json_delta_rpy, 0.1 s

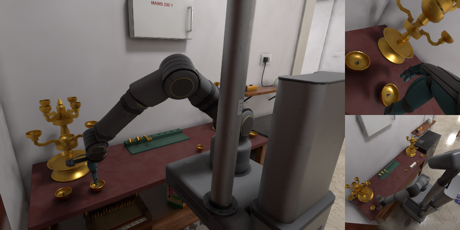R 335 393 73, 0 0 -100, 99 -12 0, 66, tips 13 0 105, 20 79 106, 5 78 105. Base. Camera -348 488 523, 80 -51 -32, -53 -85 1

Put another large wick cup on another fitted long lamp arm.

{"arm": {"position": {"x": 1.2, "y": -1.6, "z": -4.0}, "rotation": {"roll": 0.0, "pitch": 0.0, "yaw": 0.5}}}
